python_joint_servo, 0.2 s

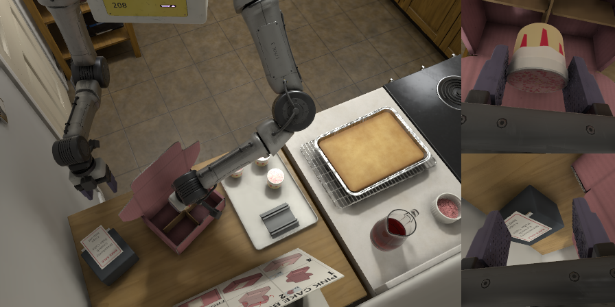R joints 1 0 -6 106 12 -92 -7, 434 -159 161, 23 23 -95, -27 95 17, 66. L joints 53 27 -90 84 77 -65 -77, 444 83 135, -21 -23 -95, 74 -67 -1, 57. Torso joints 735. Base. Camera 888 240 1242, -48 -2 -88, -3 100 0
right.servo_j([0.012, -0.003, -0.099, 1.857, 0.207, -1.611, -0.121])
right.gripper.move(0.066)
left.servo_j([0.929, 0.472, -1.579, 1.459, 1.343, -1.141, -1.338])
left.gripper.move(0.057)
torso.move(0.735)
base.move(0.000, 0.000, 0.000)

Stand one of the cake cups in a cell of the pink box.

right.servo_j([0.012, -0.003, -0.100, 1.856, 0.207, -1.611, -0.121])
left.servo_j([0.939, 0.318, -1.563, 1.313, 1.345, -1.162, -1.335])
left.gripper.move(0.055)
